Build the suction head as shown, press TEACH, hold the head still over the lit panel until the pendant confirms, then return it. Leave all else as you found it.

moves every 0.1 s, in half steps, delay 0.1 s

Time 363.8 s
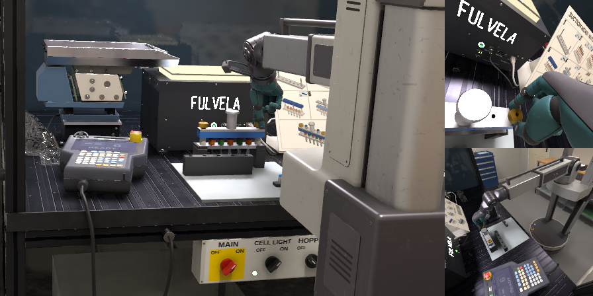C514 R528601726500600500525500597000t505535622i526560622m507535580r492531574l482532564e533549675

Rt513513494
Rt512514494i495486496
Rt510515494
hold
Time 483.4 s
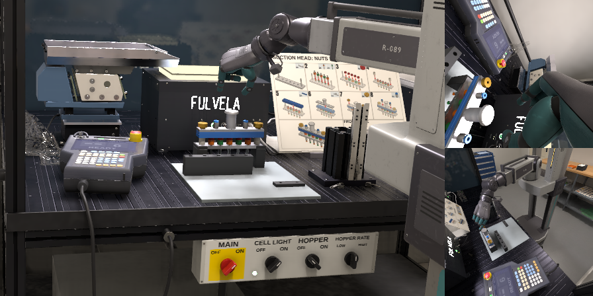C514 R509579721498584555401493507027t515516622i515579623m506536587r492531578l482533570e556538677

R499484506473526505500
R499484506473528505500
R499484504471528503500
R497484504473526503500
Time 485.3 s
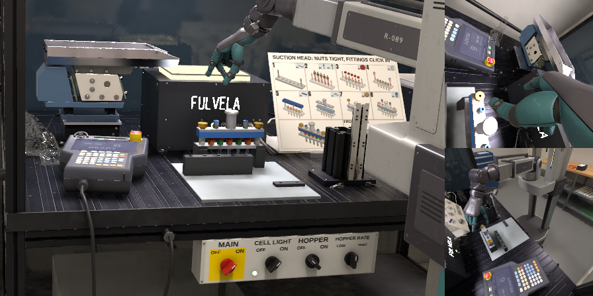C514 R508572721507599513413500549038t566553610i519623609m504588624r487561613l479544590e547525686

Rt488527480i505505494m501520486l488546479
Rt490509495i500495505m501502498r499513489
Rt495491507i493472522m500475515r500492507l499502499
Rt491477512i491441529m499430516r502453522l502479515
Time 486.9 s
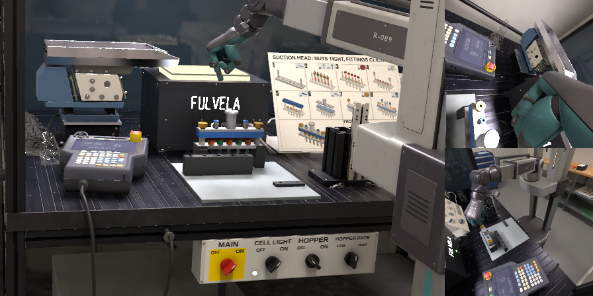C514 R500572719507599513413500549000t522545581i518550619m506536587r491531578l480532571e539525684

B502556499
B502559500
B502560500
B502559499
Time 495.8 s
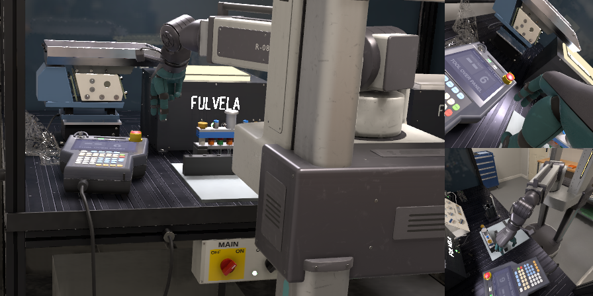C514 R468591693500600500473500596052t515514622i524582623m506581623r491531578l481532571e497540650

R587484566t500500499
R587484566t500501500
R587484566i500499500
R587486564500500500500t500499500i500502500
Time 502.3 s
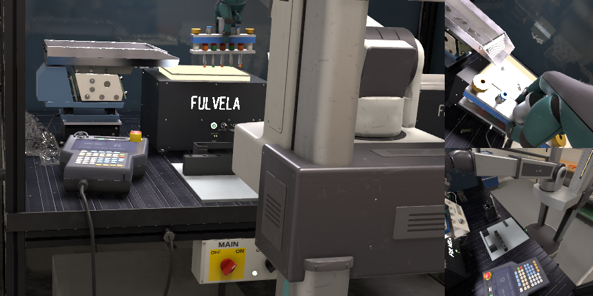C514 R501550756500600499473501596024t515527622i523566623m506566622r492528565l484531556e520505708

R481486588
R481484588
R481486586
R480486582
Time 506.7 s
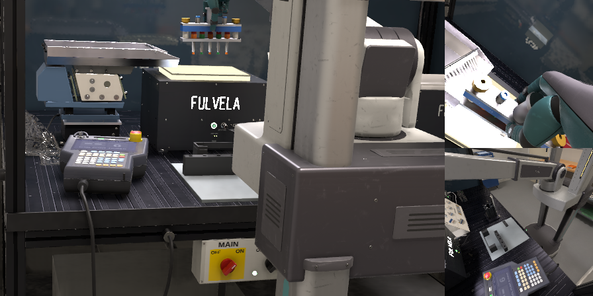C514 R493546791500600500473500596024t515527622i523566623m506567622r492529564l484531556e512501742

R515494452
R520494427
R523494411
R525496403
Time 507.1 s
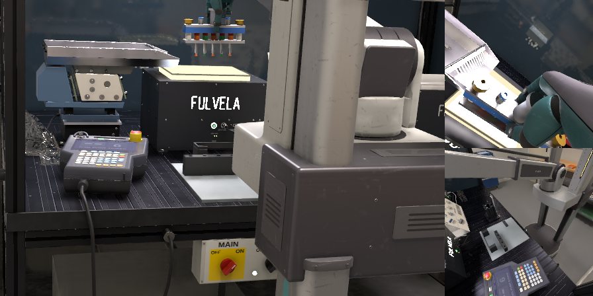C514 R496546780500600500473500596024t515527622i523566623m506567622r492529564l484531556e514501733

R527500403
R527510403
R527518405
R524528409
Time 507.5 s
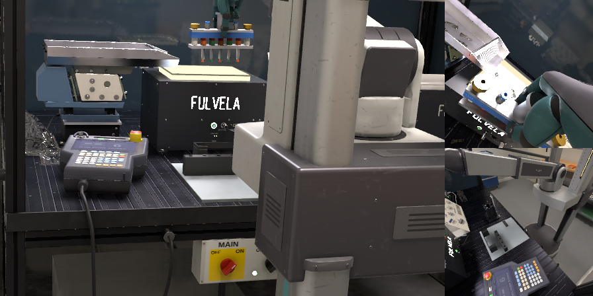C514 R501548759500600501473499596024t515527622i523566623m506567622r492529564l484531556e519503713

R523538413
R522548417
R523554421
R521558425
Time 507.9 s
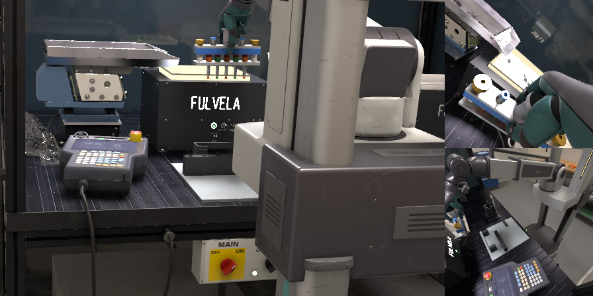C514 R505558741500600501473499596024t515527622i523566623m506567622r492529564l484531556e524511694

R520562429
R517566434
R515570444
R512570461
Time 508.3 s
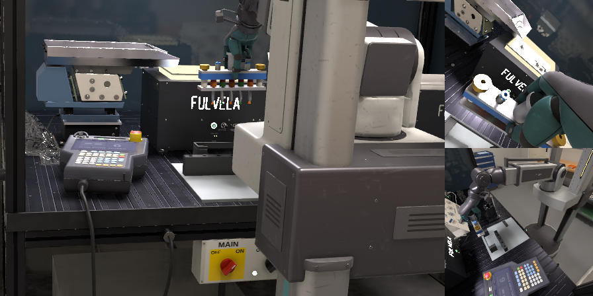C514 R509572726500600501473499596024t515527622i523566623m506567622r492529564l484531556e529523678

R508568479
R503568493
R502566498
R502558502
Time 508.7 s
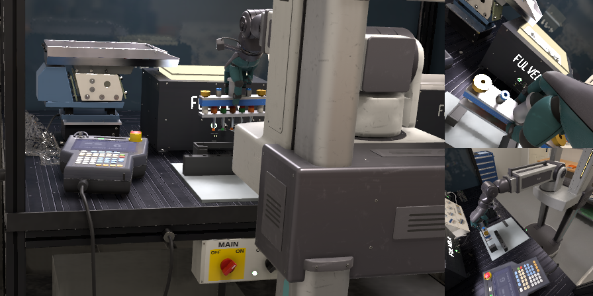C514 R510588721500600500473500596024t515527622i523566623m506567622r492529564l484531556e530536672

R502548502
R502540500
R502534500
R502524500
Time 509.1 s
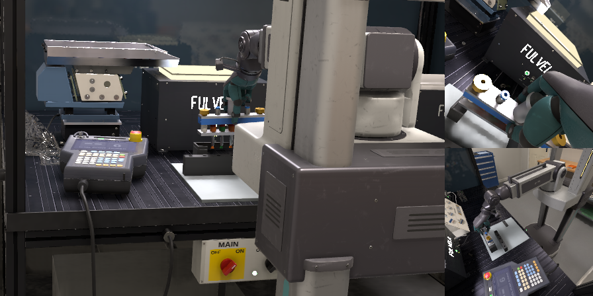C514 R510599721500600500473500596024t515527622i523566623m506567622r492529564l484531556e530546672

R500514502t506534483l500500501
R500504500
hold
R502496500
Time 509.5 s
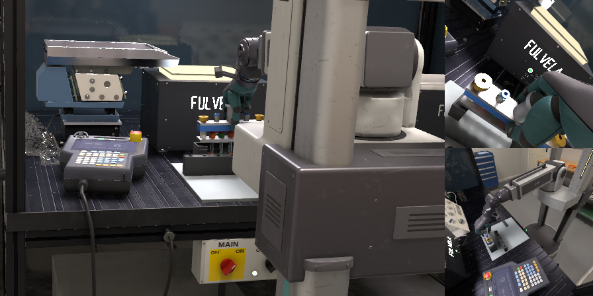C514 R510602721500600500473500596024t516528622i523567623m506567622r492529564l483531556e530549673

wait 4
R502496502t504533484i498479494m499484493
hold
hold
hold
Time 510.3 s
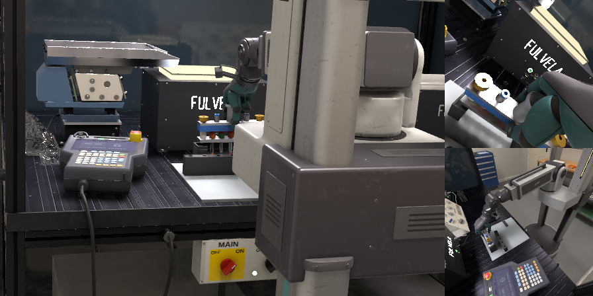C514 R510602721500600500473500596024t516528622i523567623m505567622r492529564l483531556e530549673

hold
R500498502500498500500
R500500502499496504500
R502504502497496506500
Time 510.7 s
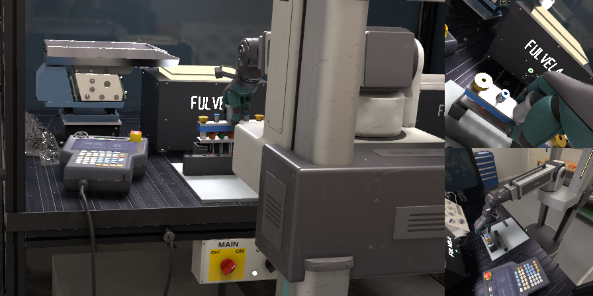C514 R510603721500600500472500596024t516528622i523567623m504567622r492529564l483531556e530549673

R502504502
R502502502
R502502500t503533484
R502504500
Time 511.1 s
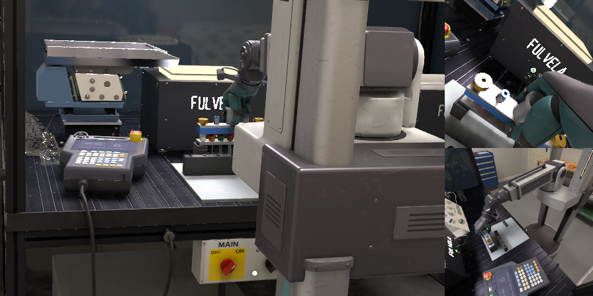C514 R510604722498600499471501596024t516528622i523567623m504567622r492529564l483531556e531551674

R500504502
R500506502
R502508500
R502496502
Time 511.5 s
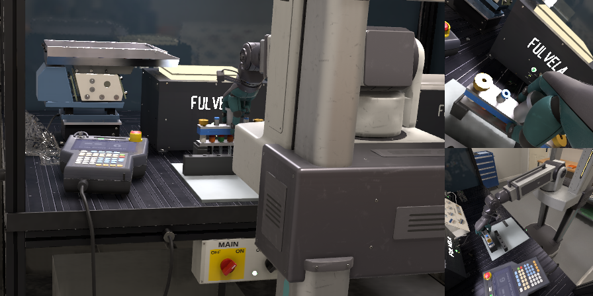C514 R510605722497600499471500596024t515528622i523566623m504567622r492529564l483531556e531552674

hold
R500498502
hold
hold
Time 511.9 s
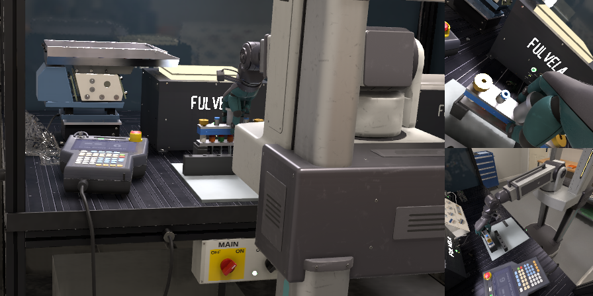C514 R510605722498600499471500596024t515528622i523566623m504567622r492529564l483531556e531551674

hold
R502494500
R502488500
R502486500
R502486500
hold
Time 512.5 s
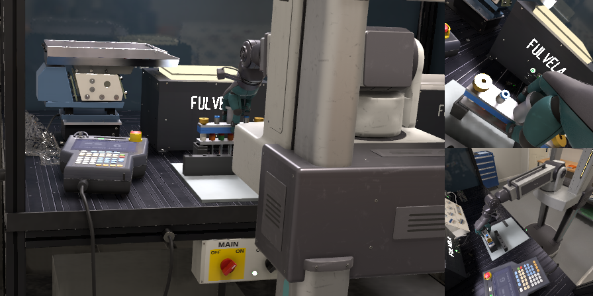C514 R510604721498600499471501596024t515528622i523566623m504567622r492529564l483531556e531550674

hold
hold
R500496502500502500500
R500498502500504500500
R500500502
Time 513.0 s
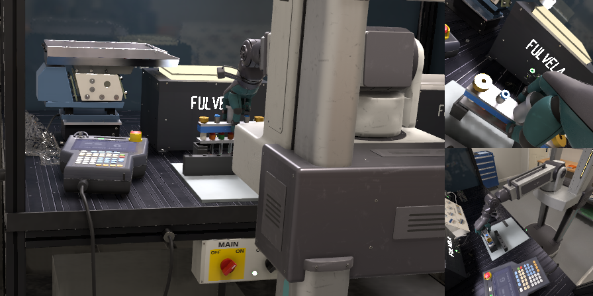C514 R510603722498600499472501596024t515528622i523566623m504567622r492529564l483531556e531550674

R500500500
R500502500
R502504500
R502504502
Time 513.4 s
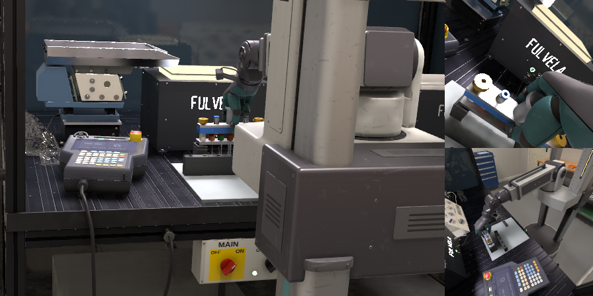C514 R510604721498600499473501596024t515528622i523566623m504567622r492529564l483531556e531551673

R502504502
R502506500
R502506500
R502504500
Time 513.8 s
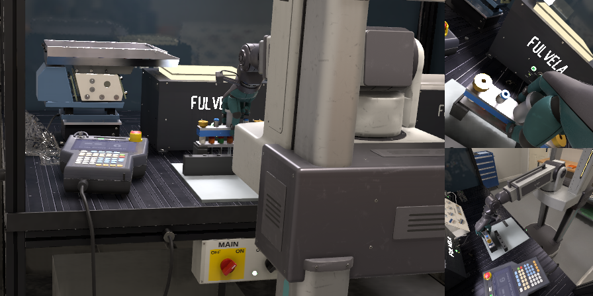C514 R510606722498600499473500596024t515528622i523566623m504567622r492529564l483531556e531552674

hold
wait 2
R500504502t501518494i499489498m501492497
Rt500501500i500501500m500501500r500500499
Rt500499500r500500499
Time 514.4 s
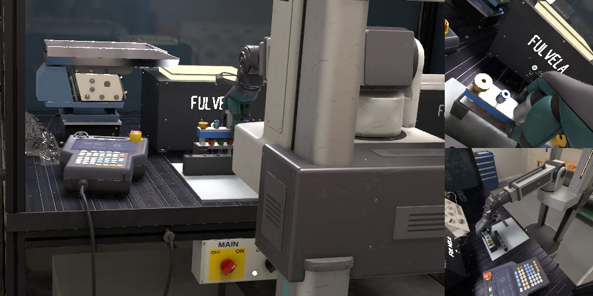C514 R510607722498600499473500596024t515527622i523566623m505567622r492529564l483531556e531553674

Ri500501500r499500500
Rm500501500r499500500
R502500500t500500499i500501500m500501500r500500499
Rt500496500i500505500m500505500r501500500l500500501
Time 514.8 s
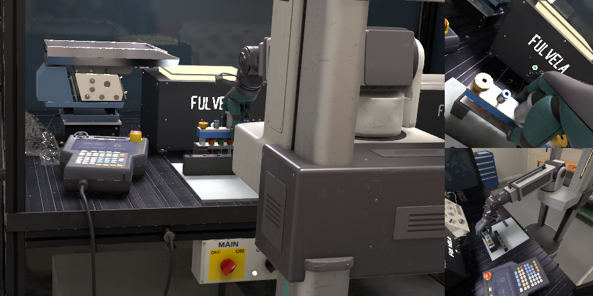C514 R510607722498600499473500596029t515525622i524569623m505569623r492529565l483531557e531553674

Rt501492500i500509499m500508500r500500503l500500502
Rt501491500i500509499m501510500r499502509l500500508
Rt500495500m501506500r499502509l500500508
Ri500502500m501502500l500501509
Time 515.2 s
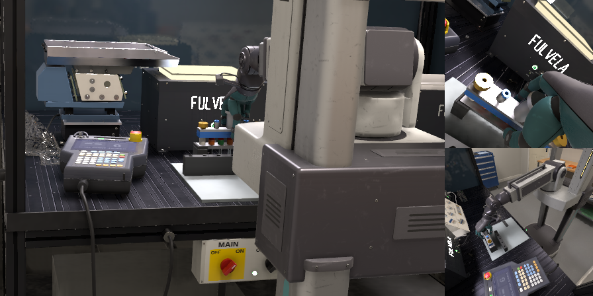C514 R510607721498600499473500596045t515518622i524578623m505578623r492529571l483531561e531553674

Rm501499500r500501504
Rr500501503l500501505
Rr500501502l500501502
Rl500501502
Rl500501502
hold
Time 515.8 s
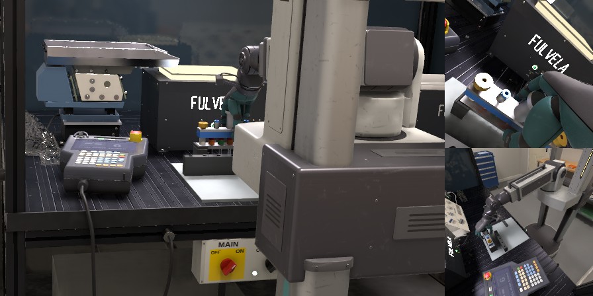C514 R510607721498600499473500596046t515517622i524579623m506578623r492532578l482532569e531553674

R500492502
R500478502
R502460502
R502444500
R502434502
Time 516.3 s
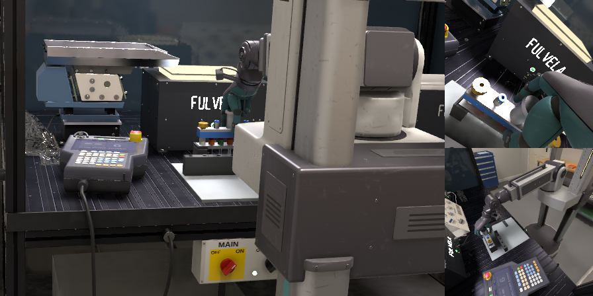C514 R510603722498600499473500596046t515517622i524578623m506578623r492532578l482532570e531550674

R502434502
R502428502t500496500i500504500m500504500
R500414502t500492500i500507500m500508500
R500406502t500489500i500510500m500511500
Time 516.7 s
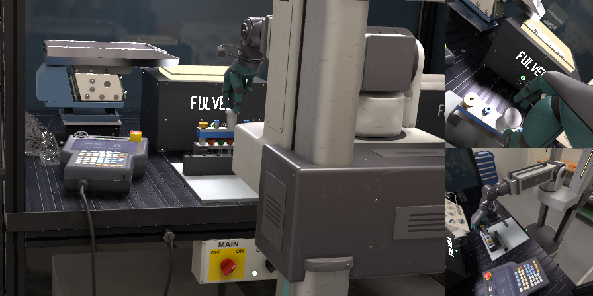C514 R510588722498600499473500596048t515516622i524579623m506579623r492532578l482532570e531538673

R502406502i500508500
R502420500m500505500
R502442500
R500468502
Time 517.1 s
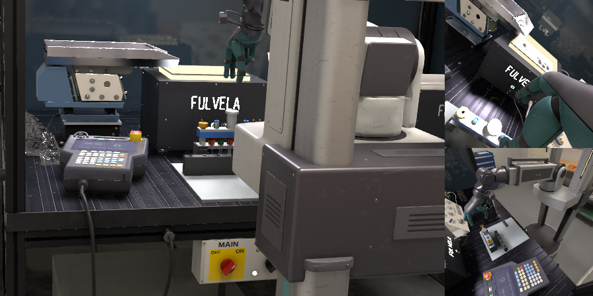C514 R510569722498600499473500596069t515506622i524590623m506589623r492532578l482532570e531523673

R501488504
R502498502
hold
hold
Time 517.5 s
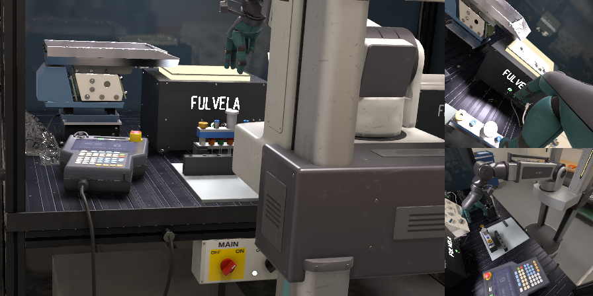C514 R510565722498600499473501596069t515505622i524590623m506590623r492532578l482532570e531519674

hold
hold
hold
hold
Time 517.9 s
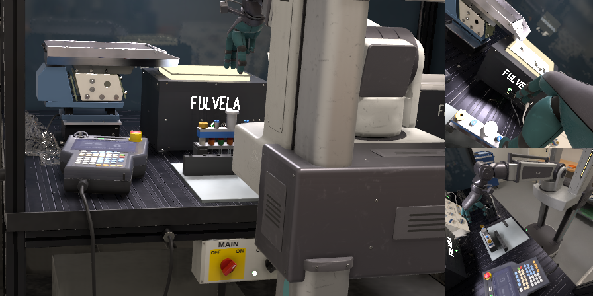C514 R510565721498600499473500596069t515505622i524590623m506590623r492532578l482532570e531519674

hold
hold
